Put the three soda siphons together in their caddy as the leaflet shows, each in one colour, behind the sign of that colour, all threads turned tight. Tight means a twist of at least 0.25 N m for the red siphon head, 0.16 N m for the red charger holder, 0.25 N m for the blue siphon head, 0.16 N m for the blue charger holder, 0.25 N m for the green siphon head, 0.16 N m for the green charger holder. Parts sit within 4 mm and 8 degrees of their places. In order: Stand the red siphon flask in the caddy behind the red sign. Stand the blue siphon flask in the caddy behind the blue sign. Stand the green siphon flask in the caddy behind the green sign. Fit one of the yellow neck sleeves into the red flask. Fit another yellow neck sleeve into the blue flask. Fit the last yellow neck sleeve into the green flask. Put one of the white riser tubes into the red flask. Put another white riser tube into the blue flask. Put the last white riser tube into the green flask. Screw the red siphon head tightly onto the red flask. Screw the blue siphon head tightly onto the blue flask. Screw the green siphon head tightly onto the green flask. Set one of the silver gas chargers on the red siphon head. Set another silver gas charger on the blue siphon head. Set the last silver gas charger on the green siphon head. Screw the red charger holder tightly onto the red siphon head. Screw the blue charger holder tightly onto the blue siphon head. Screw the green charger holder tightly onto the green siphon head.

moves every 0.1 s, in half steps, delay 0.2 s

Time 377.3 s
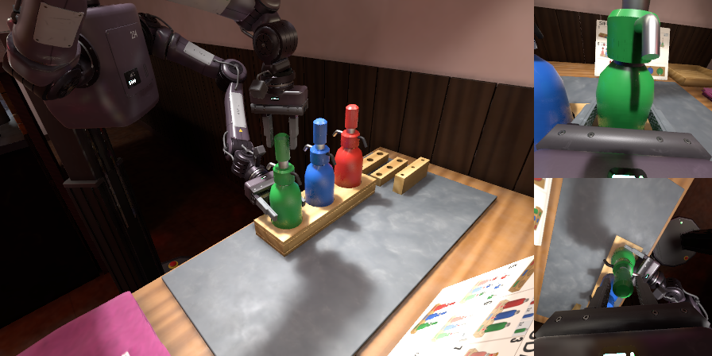C532 R502579404500600500403500524044e439487367 L505623401556521420418500442080e462565519

R498498501500396500500e506506501
R498498501498394500500
R497498503498396500500e505504503
R497498503500396500500
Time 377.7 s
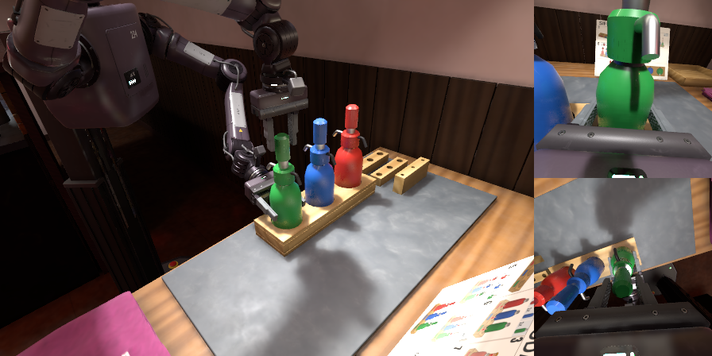C532 R502579404500600500415500447044e439487367 L505623400556521420418500442080e462565519

R498500501500396500500e504504501
R498498501500394500500
R498498501500396500500e505504503
R497498503500396500500
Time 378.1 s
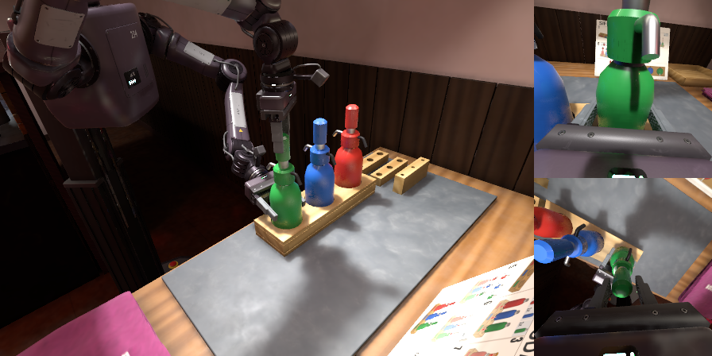C532 R502579404500600500479500402044e439487367 L505623401556521420418500442080e462565519

R498498501500396500500e505506503
R498498501500394500500
R498498501500396500500e505504503
R497498503500396500500
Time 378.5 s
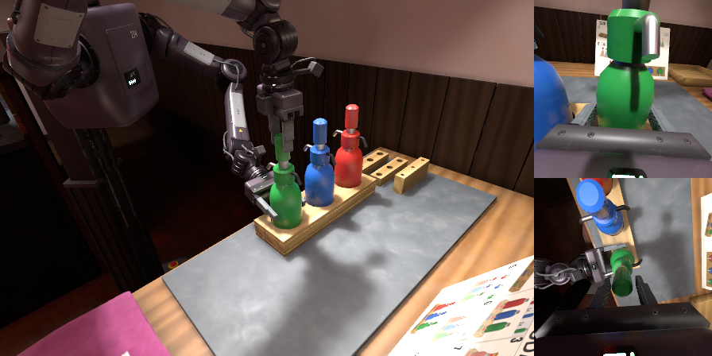C532 R502579404500600500556500417044e439487367 L505623401556521420418500442080e462565519

R497498503500396500500e505504503
R497498503500396500500
R498498501500394500500e505504503
R498498501500398500500
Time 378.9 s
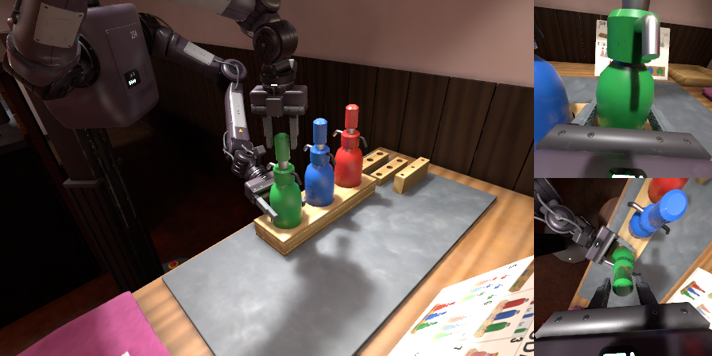C532 R502579404500600500599500483044e439487367 L505623401556521420418500442080e462565519

R498498501500416500500
R497498503500438500500
R497498503500466500500
hold
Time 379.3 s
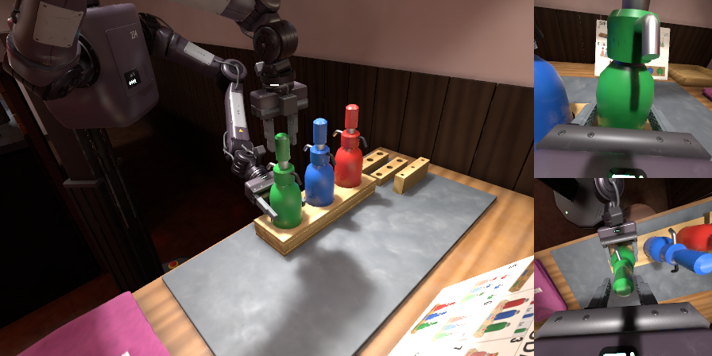C532 R502579404500600500587500548044e439485368 L505623401556521420418500442080e462565519

hold
R498498501498500500478
hold
hold
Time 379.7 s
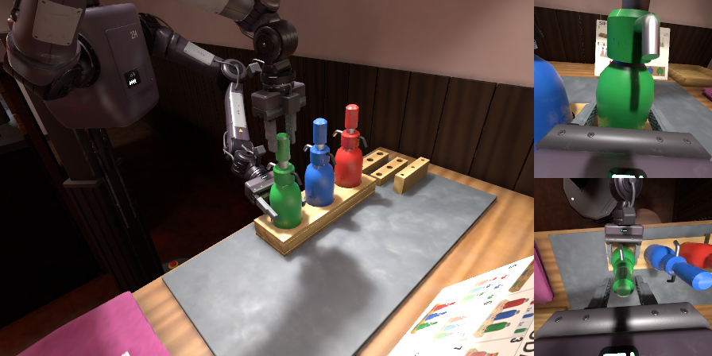C532 R502579404500600500575500566044e439484369 L505623401556521420418500442080e462565519

hold
hold
hold
hold
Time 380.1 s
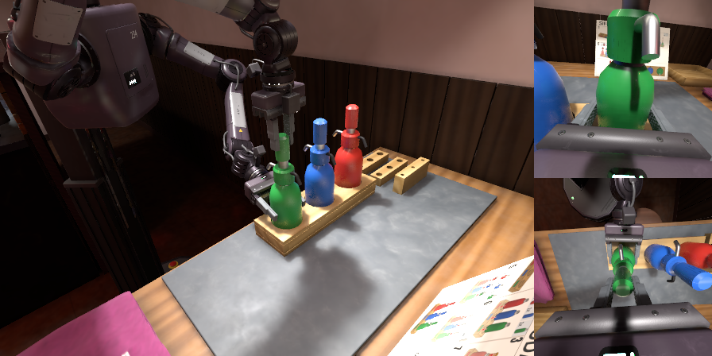C532 R502579404500600500575500567032e439484369 L505623400556521420418500442080e462565519

hold
hold
hold
R498500501
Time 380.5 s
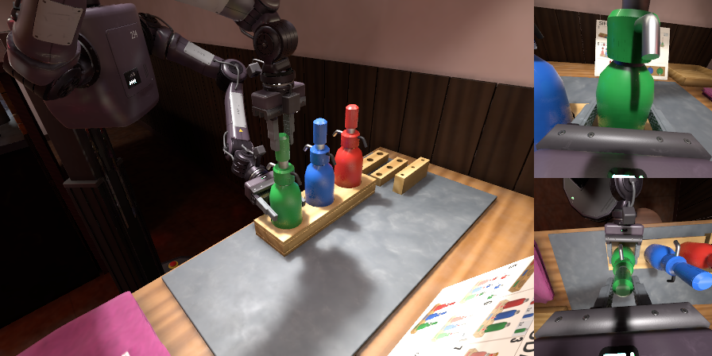C532 R502579404500600500575500566032e439484369 L505623400556521420418500443080e462565519

hold
hold
R498500501500544498500
R498500501500590498500
R498500500500604500500
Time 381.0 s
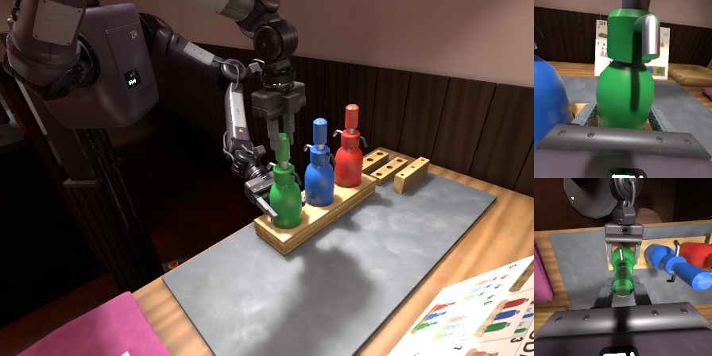C532 R502579404500600500575500566032e439484369 L505623400556521420418500442080e462565519

R498500500500604498500
R498500501500604498500
R498500501500604498500
R498500501500604498500e509518496
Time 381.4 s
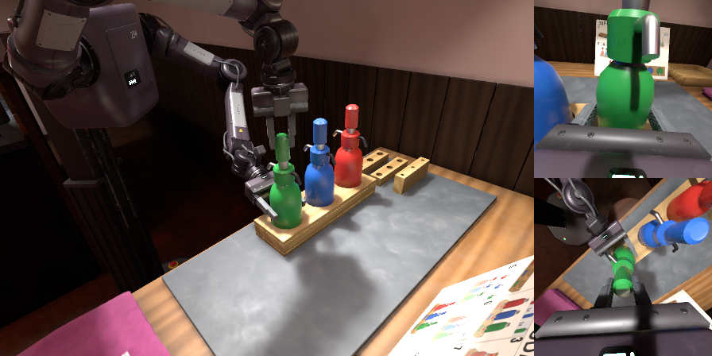C532 R502579404500600500600500499032e440489366 L505623400556521420418500443080e462565519

R500500502498604500500e505502505
R500500502498604500500
R498500501499604498500e503502503
R498500500499604498500e501496504
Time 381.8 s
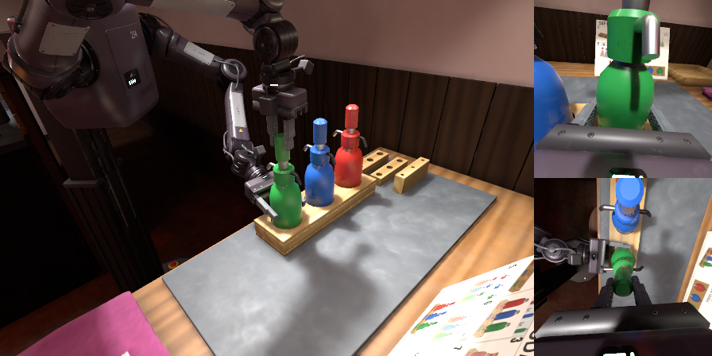C532 R502579404499600500569501428032e441492364 L505623400556521420418500443080e462565519

R498500500498602500500
R498500500498604500500e504500507
R498500500498604500500
R498500500498604500500e504498507
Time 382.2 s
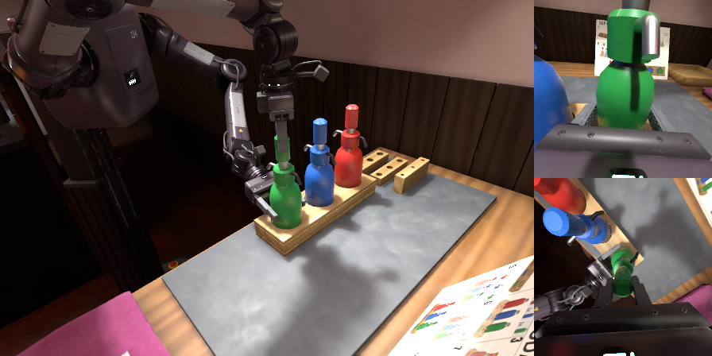C532 R502579404500600501506501400032e441493364 L505623400556521420418500443080e462565519

R498500500498604500500
R498500501498604500500e506500508
R498500500498604500500e506496510
R498500500498604500500e506502508
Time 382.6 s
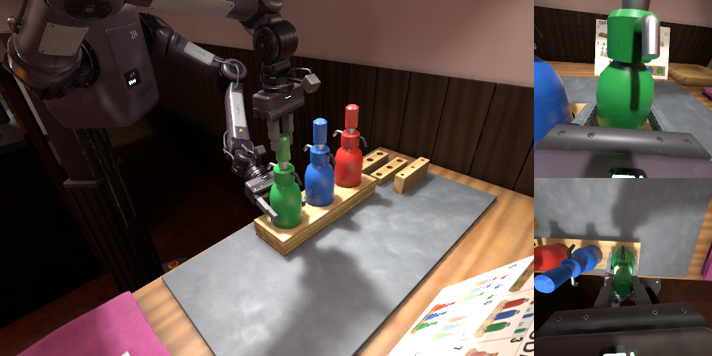C532 R502579404500600501433501426032e441493363 L505623400556522420418500443080e462565519

R498500500498604500500e506500508
R498500500500604500500
R496500501500604500500e504500507
R496500501500604500500
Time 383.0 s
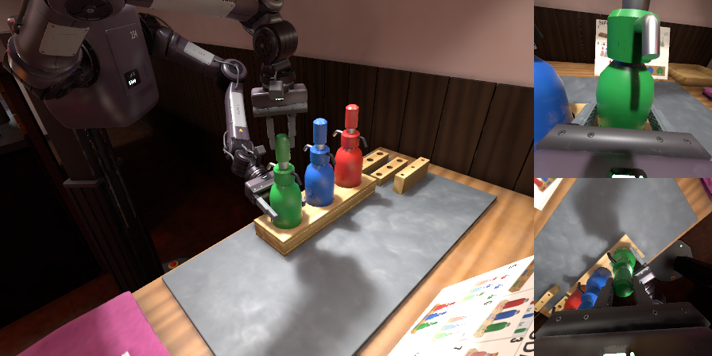C532 R502579404500600501400500496032e441492364 L505623400556521420418500443080e462565519

R498500501500604500500e506500508
R498500501500604502500e506496510
R498500501500604500500e507502506
R498500501500604500500e505502505
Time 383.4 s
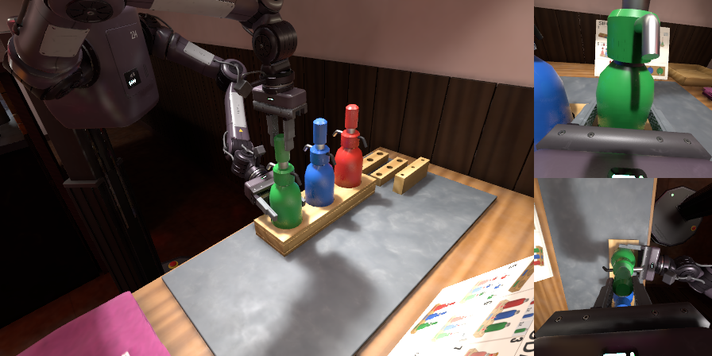C532 R502579404501600500435500576032e441493364 L505623400556521420418500443080e462565519

R498500501500600500500
R498500501500584500500
R498500501500562500512e506510501
R496500501500534500500
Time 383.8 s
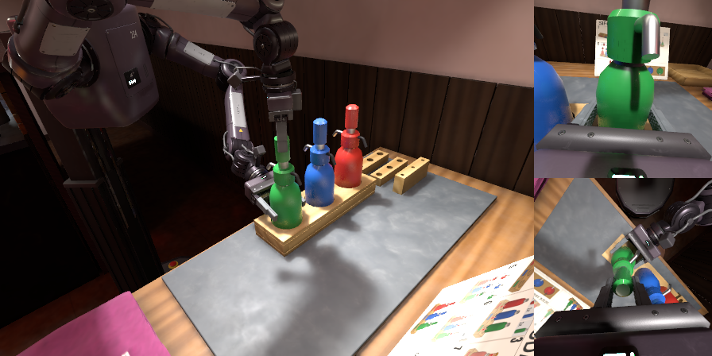C532 R502579404500600500508500600032e441493364 L505623400556521420418500443080e462565519

R496500501
R498500501500502500500
hold
hold
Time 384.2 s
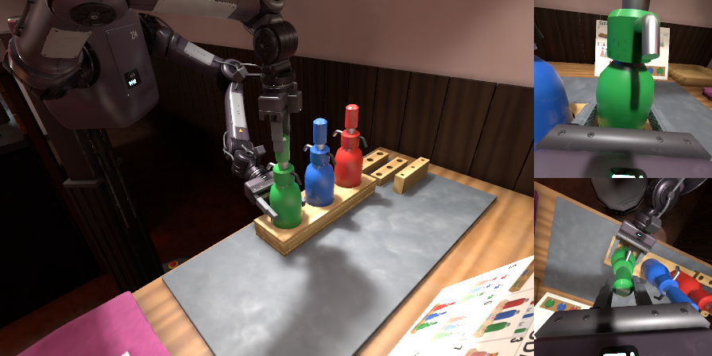C532 R502580404500600500537500593040e441494363 L505623400556521420418500442080e462565519

R498498501500492500500
R498498501500454500500
R498498501500416498500e501484513
R497498503499398498500
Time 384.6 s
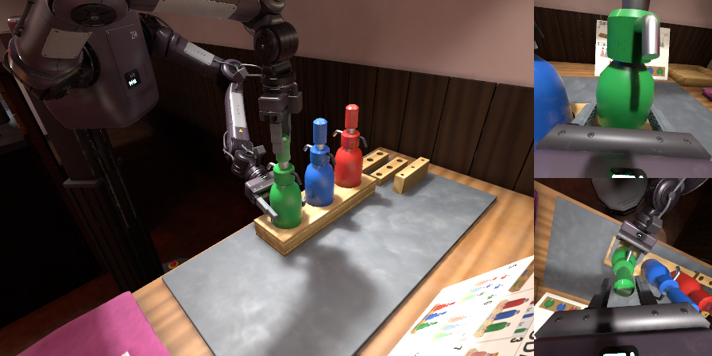C532 R502580404500600500535500594044e441494363 L505623401556521420418500442080e462565519

R497496503498396500500
R497498503500396500500
R498498501500396500500e500480518
R498498501498396500500
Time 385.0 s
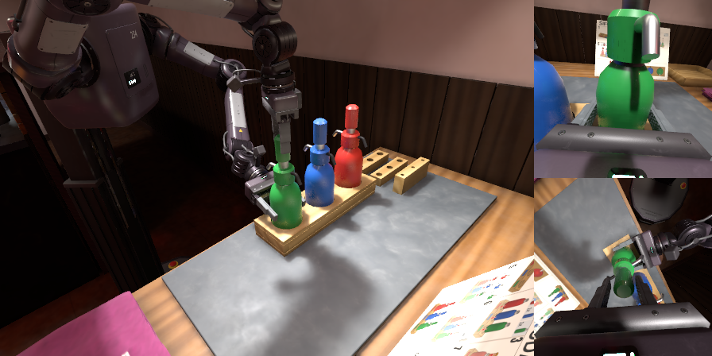C532 R502580404500600500465500594044e440491365 L505623401556521420418500442080e462565519

R498498501500396500500e504496509
R496498501500394500500
R498498501500396500500e505504503
R497498503498396500500
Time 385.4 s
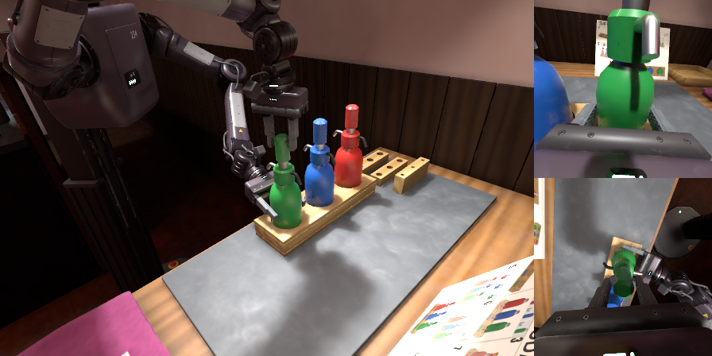C532 R502580404500600500408500540044e439487367 L505623401556521420418500442080e462565519

R497500503498396500500e507504506
R497498503500394500500
R498498501500396500500e505504503
R498498501500396500500
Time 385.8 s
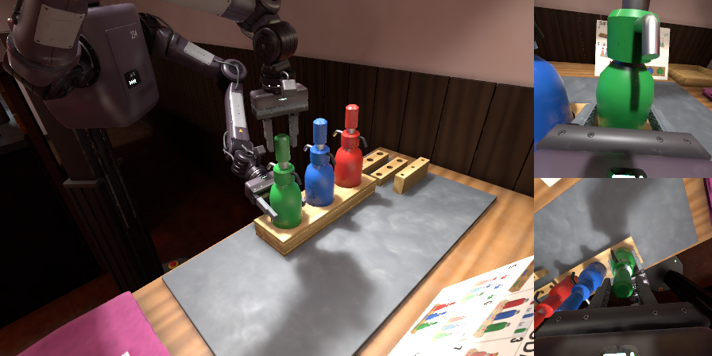C532 R502580404500600500408500461044e439487367 L505623401556521420418500442080e462565519

R498500501500396500500e505504503
R498498501500394500500e506510499
R498498501500396500500
R498498501500396500500e505504503
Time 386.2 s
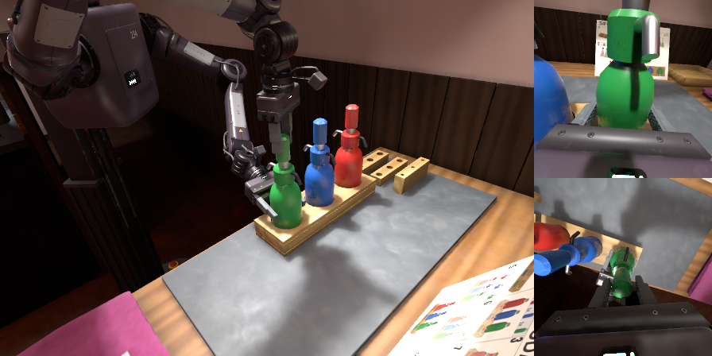C532 R502580404500600500455500411044e439487367 L505623401556521420418500442080e462565519

R497498503500396500500
R498498501500396500500e504504501
R498498501500394498500
R498500501500396500500e505504503
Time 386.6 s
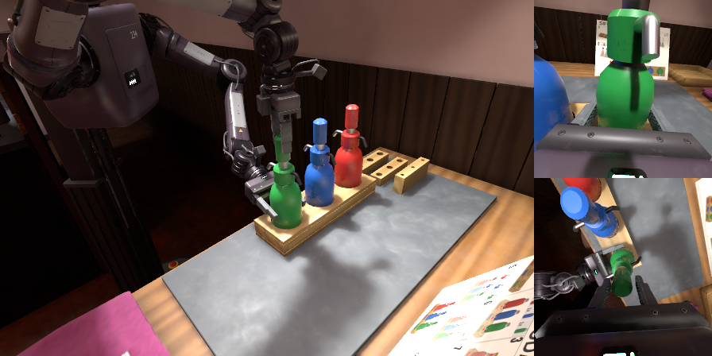C532 R502580404500600500542500409044e440487367 L505623401556521420418500442080e462565519

R497498503498396500500e507506504
R497498503500396500500e505506503
R498498501500394500500
R498498501500394500500e502492511
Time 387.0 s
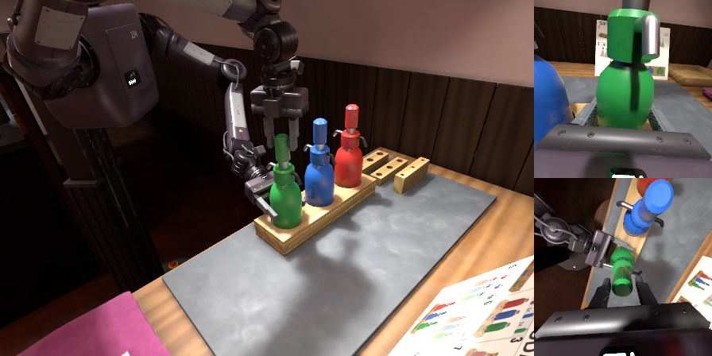C532 R502580404500600500595500468044e440487367 L505623401556521420418500442080e462565519

R497498503500400500500
R496498501498416500500
R498498501498436500500
R498498501500466500500
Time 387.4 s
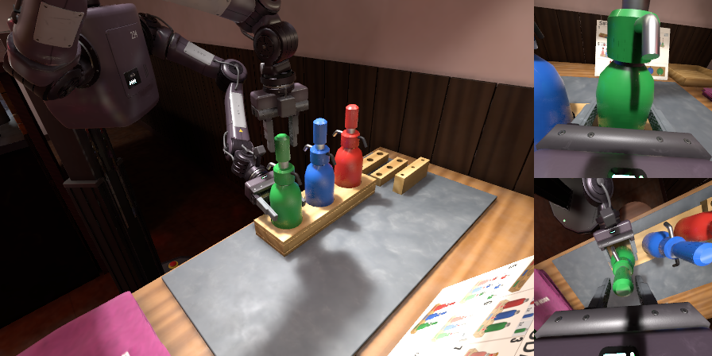C532 R502580404500600500589500545044e439486368 L505623401556521420418500442080e462565519

hold
hold
R498498501500500500478
hold
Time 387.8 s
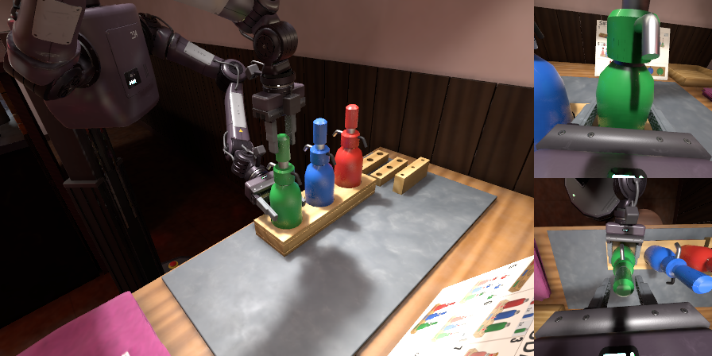C532 R502580404500600500572500570044e438484369 L505623401556521420418500442080e462565519

hold
hold
hold
hold
hold
